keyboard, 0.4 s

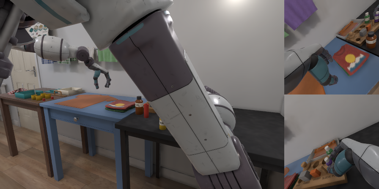R 241 256 944, -66 47 59, 67 1 74, 20, tips 21 35 153, 30 77 155, 6 75 154. L -289 164 1092, 0 100 -1, -68 0 -73, 60, tips 22 -18 153, 30 -98 154, 6 -98 154. Base. Camera 1120, 0 21 98, 100 1 0

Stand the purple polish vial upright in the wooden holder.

R> d2 f1 s1 j1 x14
